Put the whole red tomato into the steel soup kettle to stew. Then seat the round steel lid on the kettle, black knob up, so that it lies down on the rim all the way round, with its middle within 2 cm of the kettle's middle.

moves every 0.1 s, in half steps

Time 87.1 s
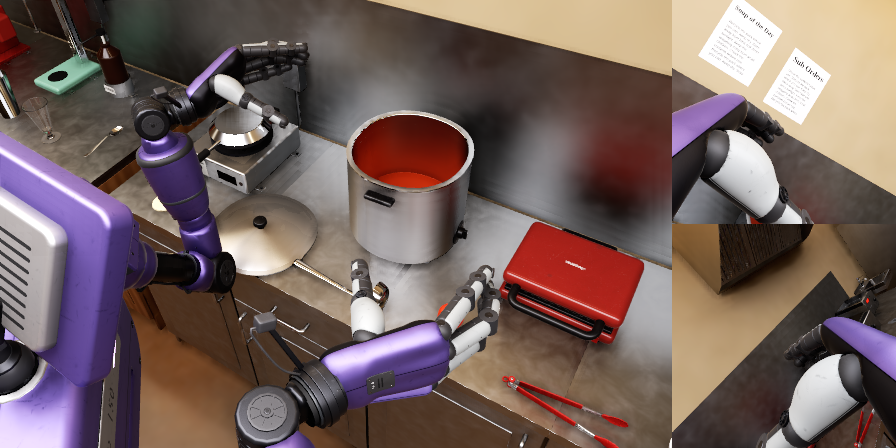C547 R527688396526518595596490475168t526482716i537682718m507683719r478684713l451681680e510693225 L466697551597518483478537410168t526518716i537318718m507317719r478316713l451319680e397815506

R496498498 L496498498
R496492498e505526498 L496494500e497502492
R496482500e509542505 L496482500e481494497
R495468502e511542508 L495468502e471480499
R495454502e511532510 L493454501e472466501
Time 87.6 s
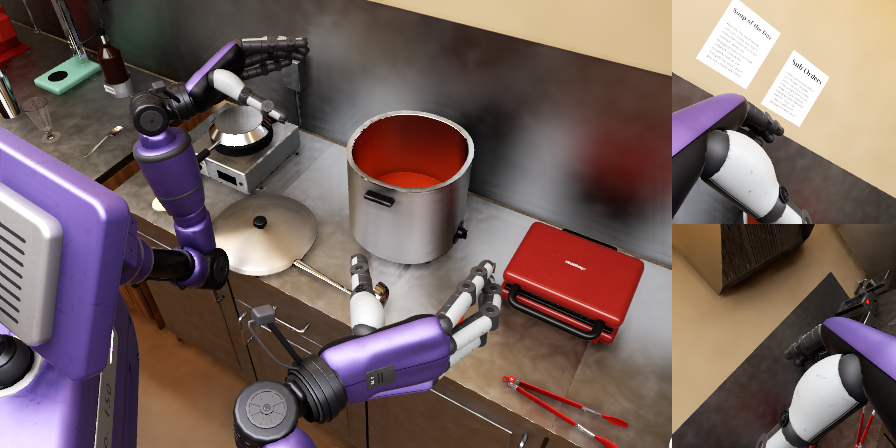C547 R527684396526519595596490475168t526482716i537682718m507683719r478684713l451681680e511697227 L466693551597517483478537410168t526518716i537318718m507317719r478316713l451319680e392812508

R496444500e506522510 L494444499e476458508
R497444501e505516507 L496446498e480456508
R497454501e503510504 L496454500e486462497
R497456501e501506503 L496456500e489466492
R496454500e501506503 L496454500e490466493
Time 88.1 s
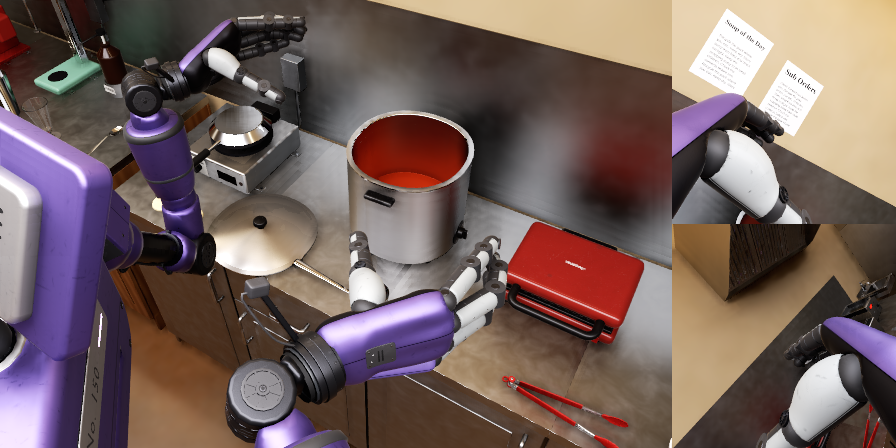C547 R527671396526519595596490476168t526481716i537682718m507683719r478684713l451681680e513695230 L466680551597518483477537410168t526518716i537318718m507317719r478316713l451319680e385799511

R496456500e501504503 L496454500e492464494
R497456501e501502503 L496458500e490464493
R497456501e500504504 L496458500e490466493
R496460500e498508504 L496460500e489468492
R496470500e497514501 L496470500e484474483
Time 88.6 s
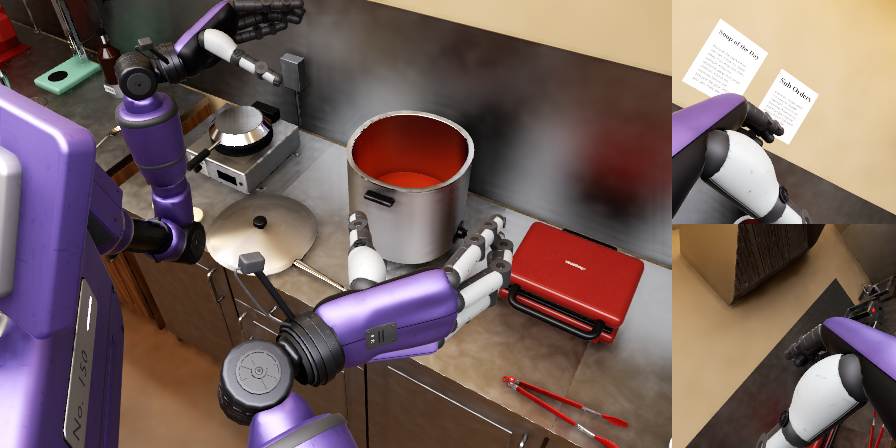C547 R527658395526519595596490476168t526481716i537682718m507683719r478684713l451681680e513691233 L466668551597518483477537410168t526518716i537318718m507317719r478316713l451319680e380788512

Re497526501 L496486500e486488484
L496496500e497502489
hold
hold
hold
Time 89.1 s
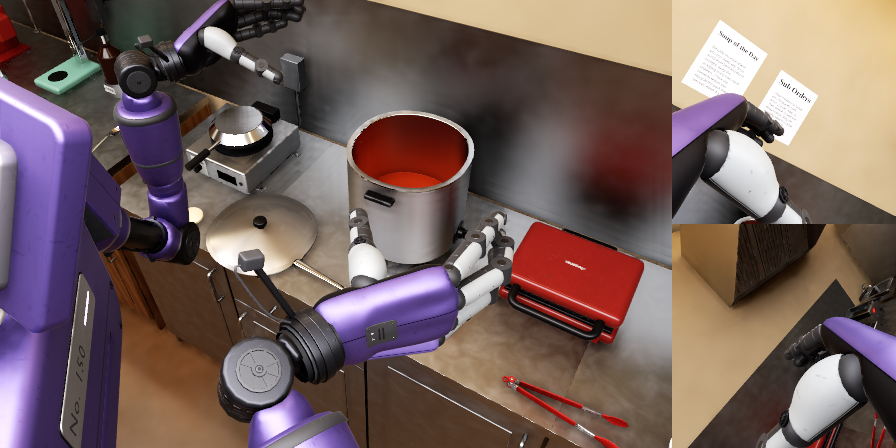C547 R528658396526519595596490475168t526481716i537682718m507683719r478684713l451681680e513693234 L466667551597518483478537410168t526518716i537318718m507317719r478316713l451319680e377787511

L514510487502504505500t500498501i500502501m500502500r500503500l500502501
L534528475502508513500t500490501i500511501m500511500r500511500l500508504
L552542462502512517500t500488501i500513501m500512500r500512500l500508504
L558548454504514518500t500486501i500511500m500512500r500512500
L560552446505514521500t500488500i500511500m500512500r500512500
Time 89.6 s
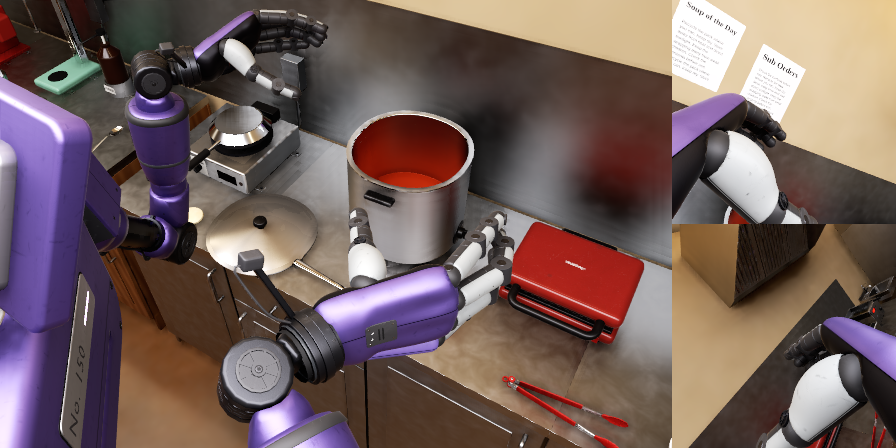C547 R528658396526518595596490475168t526481716i537682718m507683719r478684713l451681680e513693234 L479678541592531475464536414143t527502718i537334720m507332719r478332713l451328684e374786512

L558554440507514522500t500488500i500511500m500512500r500512500l500502501
L558556438508512520500t500489500i500511500m500512500r500512500
L558558438510512519500t500488500i500511500m500512500r500512500l500502501
L555558434510512519500t500489500i500511500m500512500r500511500l500503501
L553558433509512518500t500498500i500501500m500501500r500505500l501508504
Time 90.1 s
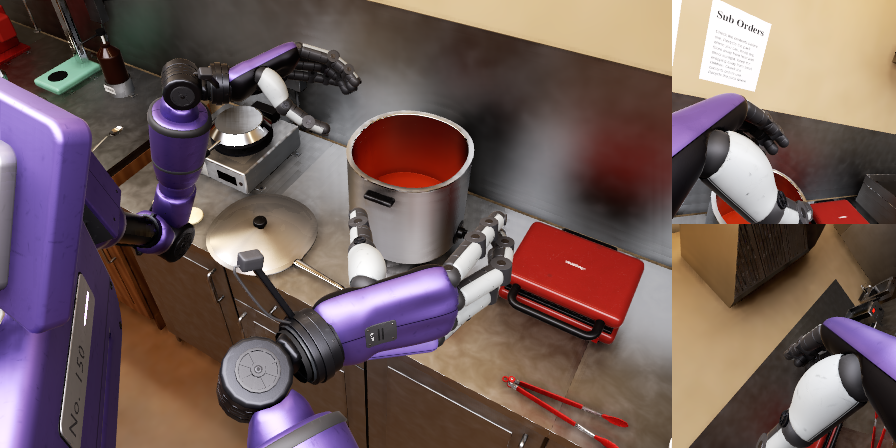C547 R528658396526518595596490475168t526481716i537682718m507683719r478684713l451681680e513693234 L495695523580550468448534422105t527484718i537353720m507352719r478352713l451332686e372785515

L551558429510510516500t500491500i500504500m500502500r500503500l501514505
L549560429511510517500t500502500i500500499m500501500l501517504
L548560430512510515500t500494500i500505500m500504500l500511502
L548560430510510515500t500501500i500501500
L546564429510510512500t500495500i500503500m500501500
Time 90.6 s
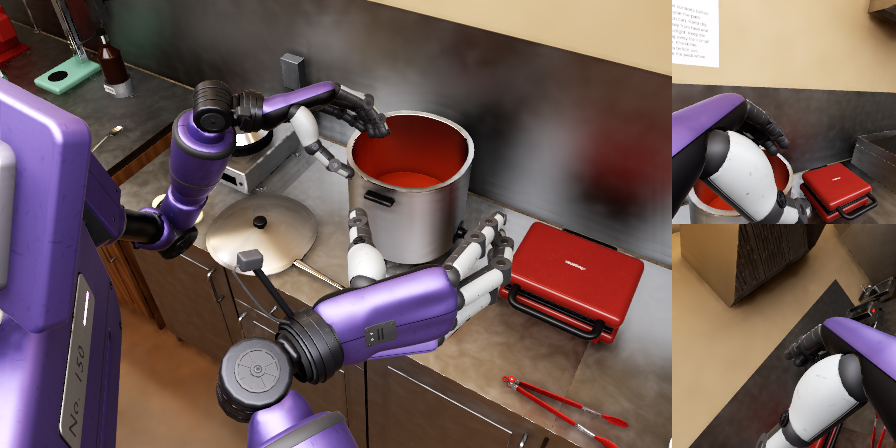C547 R528658396526518595596490475168t526481716i537682718m507683719r478684713l451681680e513693234 L509714505568565468436532430099t527480718i537355719m507354719r478353713l452350691e374783516

L544564428511510513500t500502500i500499500
L544566428511508513500i500499500
L543568430511508510500e537510477
L543572432511508510500e534514470
L542574436511508510500
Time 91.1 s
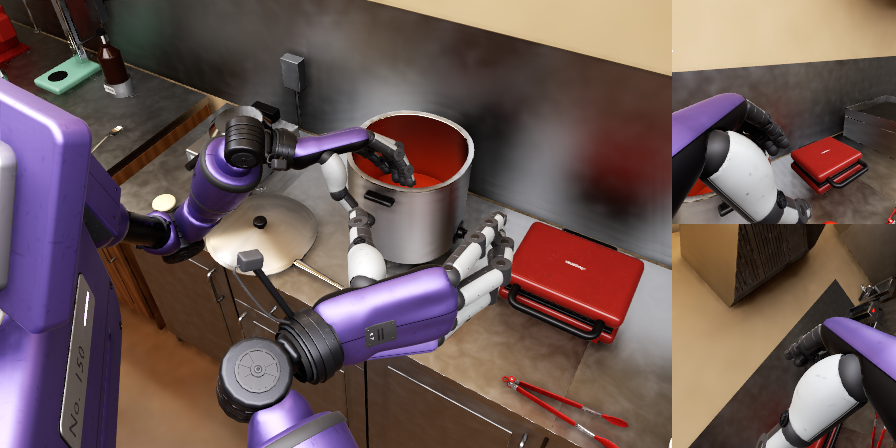C547 R528658396526518595596490475168t526481716i537682718m507683719r478684713l451681680e513693234 L521734486558577472428531438101t527481718i537355719m507354719r478353713l452350691e380785513

L542576441509508509500
L544580442509508509500
L544582446509506509500
L543584453507506508500
L544588460505504507500
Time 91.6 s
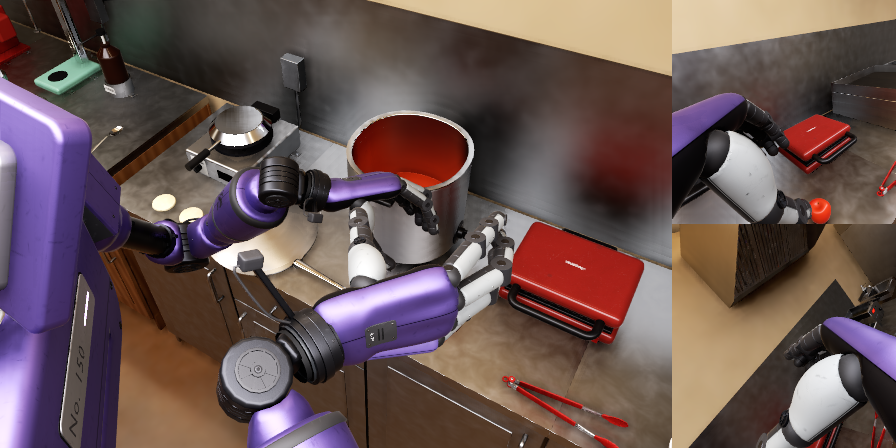C547 R528658395526518595596490475168t526481716i537682718m507683719r478684713l451681680e513692234 L533757472548585477422529444101t527482718i537355719m507354719r478353713l452350691e385788505

L543592466505504507500
L543594473503504506500e516512474
L544596480503502506500e515510476
L543594491502500505500
L541588499500500504500
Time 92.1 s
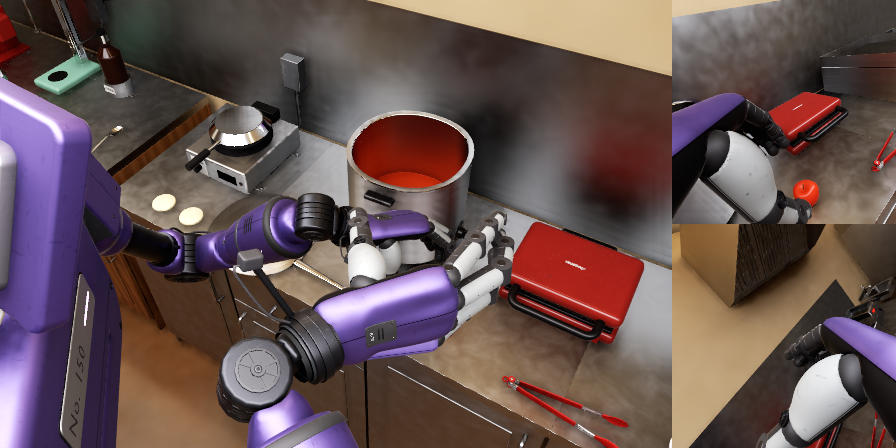C547 R528658396526518595596490475168t526481716i537682718m507683719r478684713l451681680e513692234 L545784467539589479418524448101t527482718i537355719m507354719r478353713l452350691e387791499

L536580505500500504500
L531570510499500502500
L526558511499498502500
L519548510
L511524506
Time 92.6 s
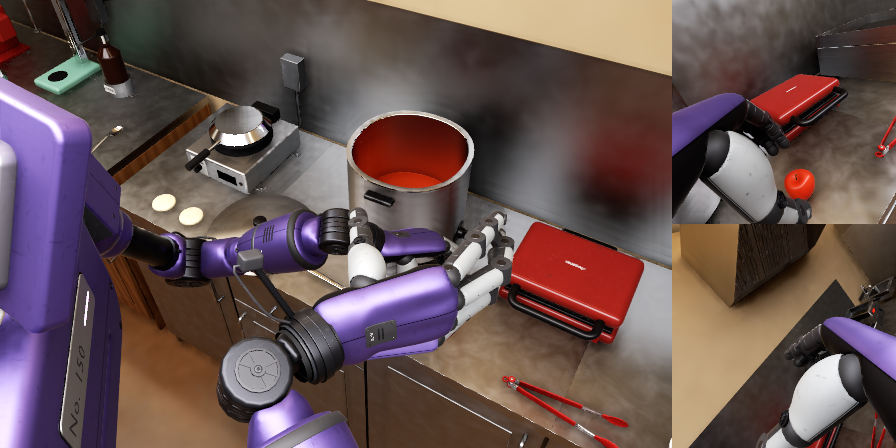C547 R528658396526518595596490475168t526481716i537682718m507683719r478684713l451681680e513692234 L553801469535591477417519448101t527482718i537355719m507354719r478353713l452350691e389793496

L501506503
L496496503501498498500
L497498501
hold
L500504500t500496500i500504500m500504500r500504500l500504500
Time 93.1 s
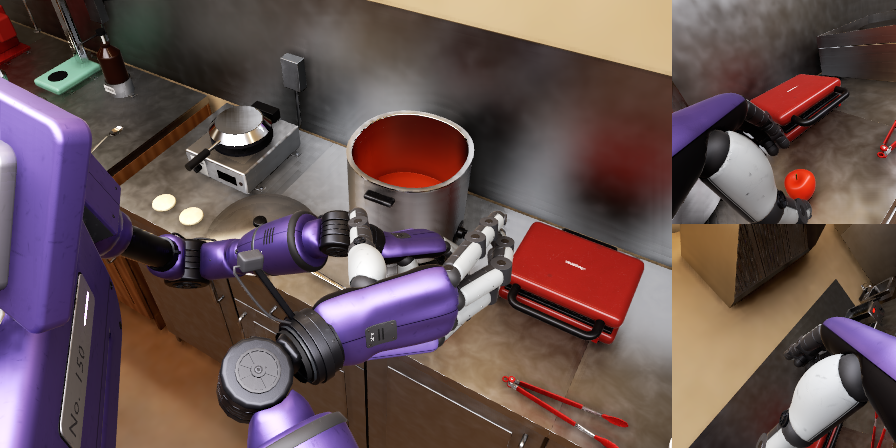C547 R528658396526518595596490475168t526481716i537682718m507683719r478684713l451681680e513693234 L553801469536591478417520448101t527481718i537355719m507354719r478353713l452350691e388793496

L504520505t500490500i500505500m500510500r500510500l500510500
L511540508t500496500i500505500m500505500r500505500l500505500
L518552509t500497500i500505500m500505500r500505500l500504500e511500492
L520554506t500497500i500505500m500503500e513502489
L515548501499498497500t500498500i500501500m500501500e514506482
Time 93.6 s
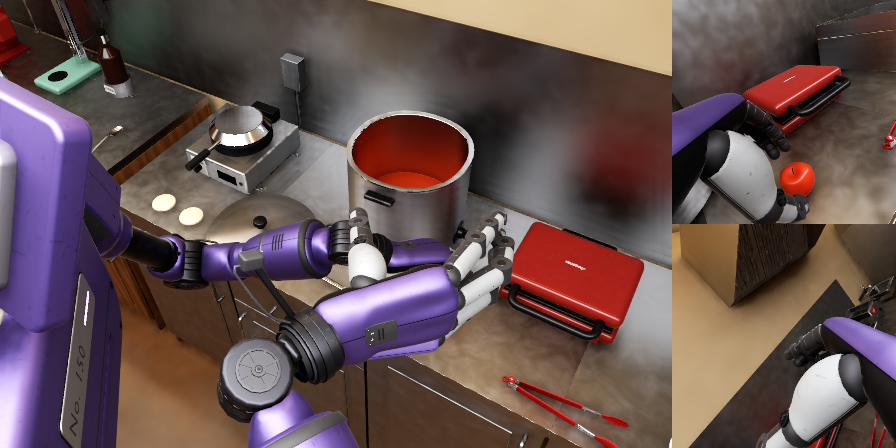C547 R528658396526519595596490475168t526481716i537682718m507683719r478684713l451681680e513692234 L558813471535591477417519448083t527473718i536363719m507364719r478363713l452359691e388793495

L512540495t500493500i500503500m500502500r500505500l500505500
L509530491t499496500i500505500m500505500
L508524493t500496500r500504500l500504500
L504512497i500501500m500501500
L498502499t500492499i500503500m500501500
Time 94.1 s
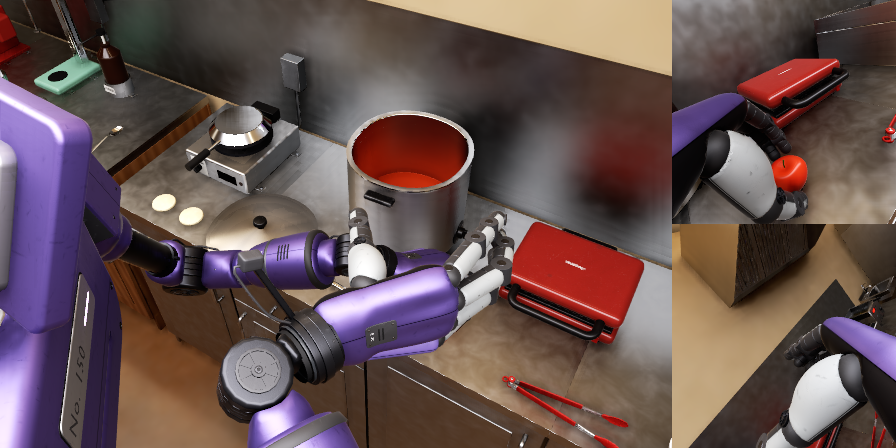C547 R528658396526518595596490475168t526481716i537682718m507683719r478684713l451681680e513693234 L561820470536591477417519447074t527468718i536367719m507368719r478368713l452365691e388795492

Lt500498500i500502500
Lt500494499i500505499m500503499r500506500l500506500
Lt500497500i500505500m500505500r500505500l500505500
Lr500505500l500505500
Lt500503500i500503500m500504500r500505500l500505500
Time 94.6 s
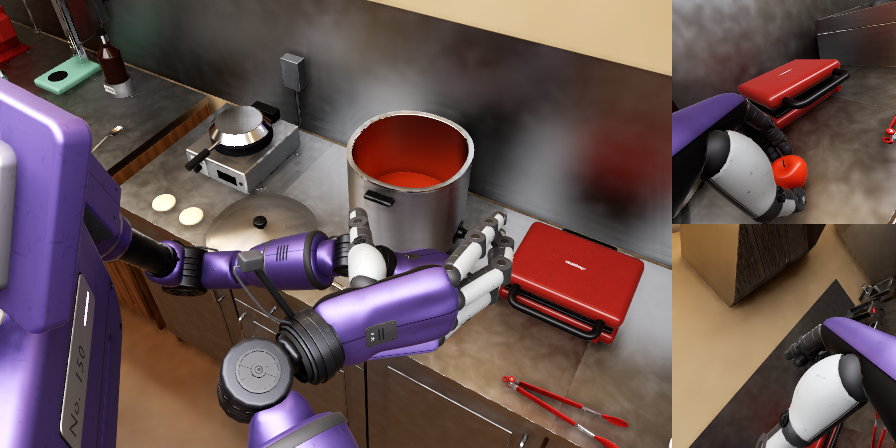C547 R528658396526518595596490475168t526481716i537682718m507683719r478684713l451681680e513693234 L560820470536591478417520447062t527462718i536374719m507372719r478374713l452371691e387796491

Li500505500m500499500r500505500l500505500
Lr500505500l500505500
Li500499500r500505500l500505500
Lt500494500i500501500m500503500r500501500l500501500
Lt501488499i500504499m500505499l500498500
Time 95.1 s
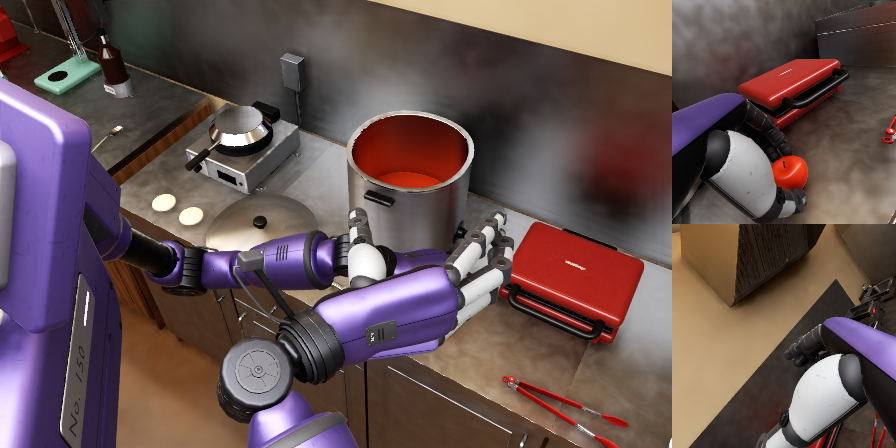C547 R528658396526518595596490475168t526481716i537682718m507683719r478684713l451681680e513693234 L560820470536591478417520447063t527464717i536377719m507372719r478381713l452378691e387796491

L498498499t501484498i500507499m500505499l500498500
hold
Lt500486497i500510498m500506499r500502500l500502500
Lm500507499l500503500
Li500510498
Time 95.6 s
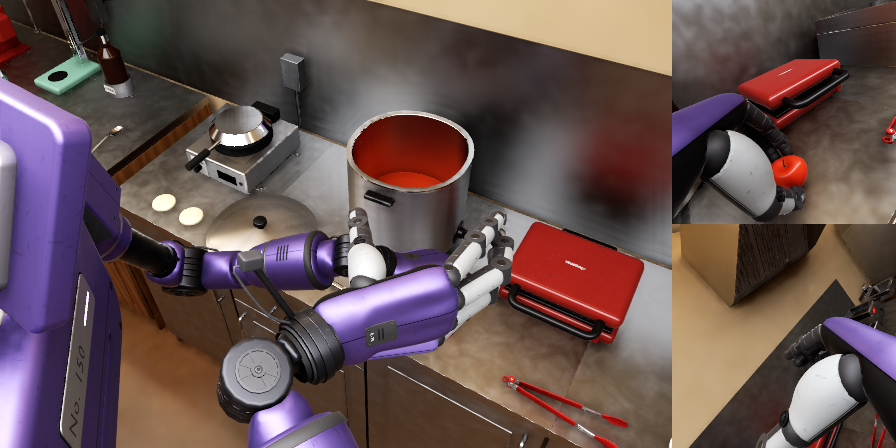C547 R528658396526518595596490475168t526481716i537682718m507683719r478684713l451681680e513693234 L561820470536591478417520447056t527459717i537379719m507375719r478382713l451378691e387796491

Lt500487498
hold
hold
L496496500
hold
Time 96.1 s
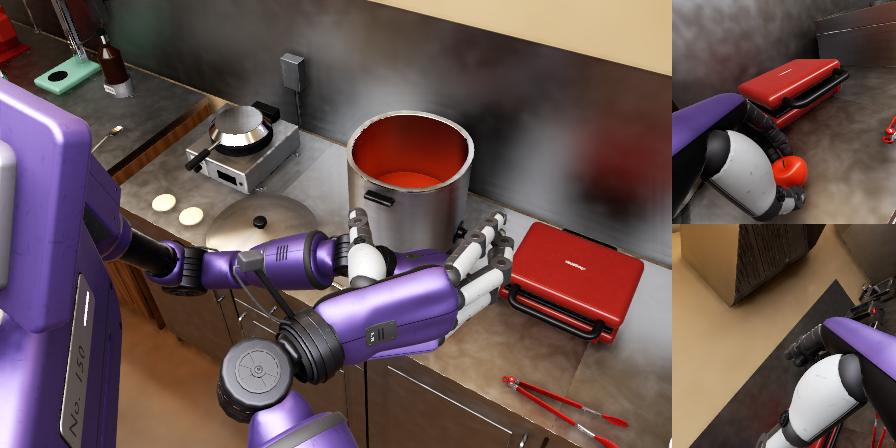C547 R528658396526518595596490475168t526481716i537682718m507683719r478684713l451681680e513693234 L560820470536591478417520447055t527459717i537380719m507376719r478382713l452379691e387796491

hold
hold
L497472501
L496446503
L497420505502502501500
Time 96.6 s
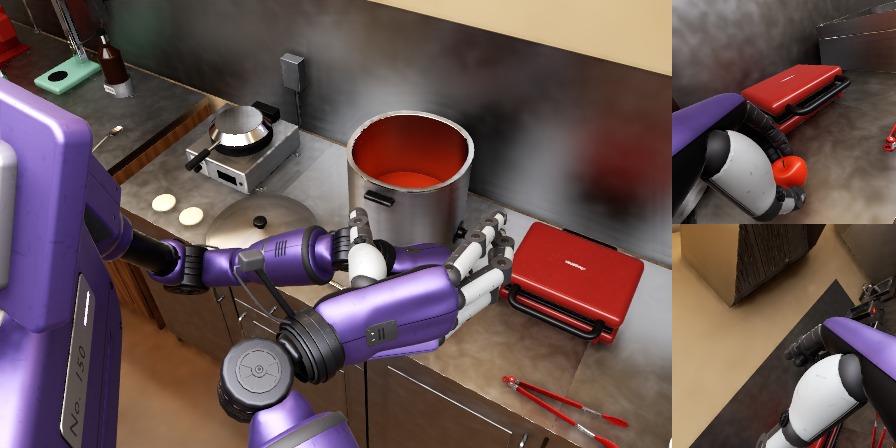C547 R528658396526518595596490475168t526481716i537682718m507683719r478684713l451681680e513693234 L560815470537590478418520447055t526459717i537380719m507376719r478382713l451379691e388795492

L497408505503502504500
L497398510502502505500e567464526
L496390512e570458530
L494386515500504504500
L492386519500504504500
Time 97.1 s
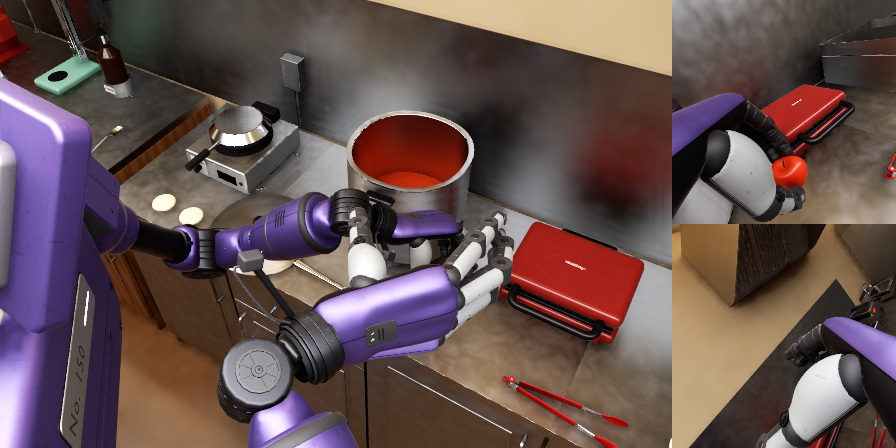C547 R528658396526518595596490475168t526481716i537682718m507683719r478684713l451681680e513693234 L559786473534592479417519448055t526459717i537380719m507376719r478382713l452379691e399788499

L493388526502502505500
L491390529502502505500
L490392536
L488394541500504504500
L486396549500504504500e556436539
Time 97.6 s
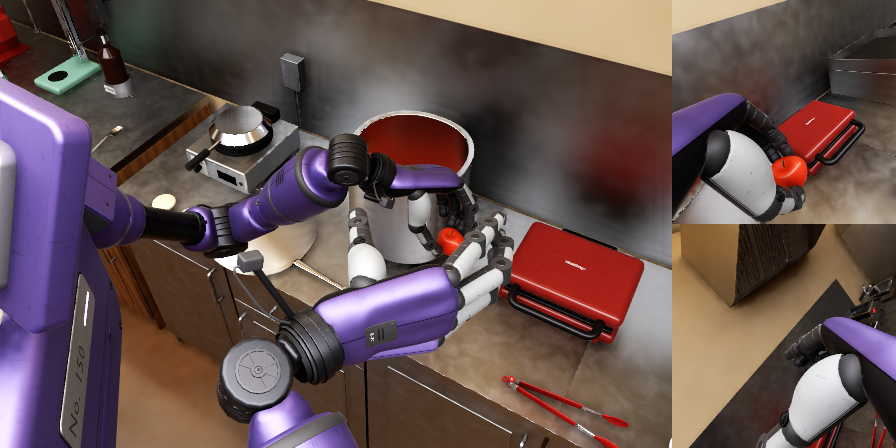C547 R528658396526518595596490475168t526481716i537682718m507683719r478684713l451681680e513693234 L557758483531593479416516449055t526459717i537380719m507376719r478382713l452379691e412776507

L485400558502504505500
L483412568503502506500
L480420577502502505500
L477434587502502505500
L477448596502502505500
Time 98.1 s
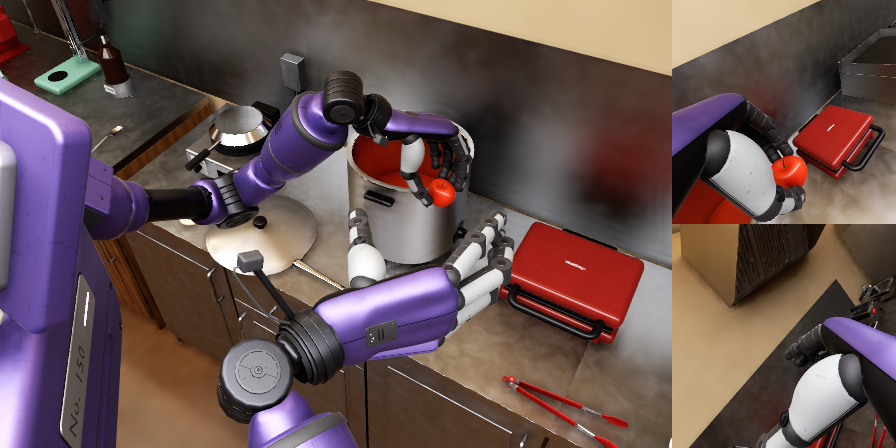C547 R527658396526518595596490475168t526481716i537682718m507683719r478684713l451681680e513693234 L552738503524595480413512452055t526459717i537380719m507376719r478382713l452379691e419760519

L474466601503502508500
L473480603503502506500
L474496601504500505500
L475506600503500504500
L475510591503500504500
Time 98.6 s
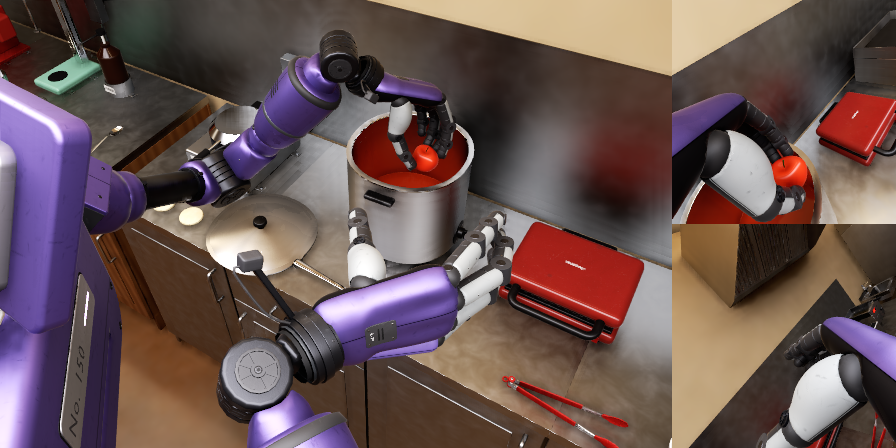C547 R527658396526518595596490475168t526481716i537682718m507683719r478684713l451681680e513693234 L545736531517597481411507455055t526459717i537380719m507376719r478382713l451379691e413751531

L479508579504498502500
L483508568505498503500
L485508555
L488502532t501486498
L494500508503498499500
